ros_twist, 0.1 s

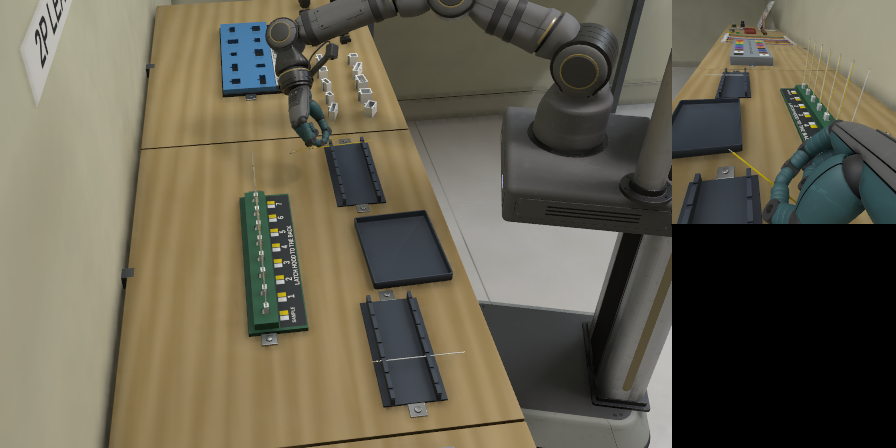R 503 129 883, -62 16 -77, 26 97 -1, 0, tips 15 34 90, 16 43 91, 6 36 56. Base. Camera 299 1287 1647, 12 -77 -63, -99 -16 0

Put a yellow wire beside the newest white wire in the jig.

twist: {linear: {x: 0.093, y: 0.109, z: 0.054}, angular: {x: 0.43, y: 0.82, z: -0.95}}
gripper: {position: 0.000}
thumb: {thumb_x: 0.000, thumb_y: 0.000, thumb_z: 0.000}
index: {index_x: 0.000, index_y: 0.000, index_z: 0.000}
middle: {middle_x: 0.000, middle_y: 0.000, middle_z: 0.000}
cmd_vel: {linear: {x: 0.000, y: 0.000}, angular: {z: 0.00}}
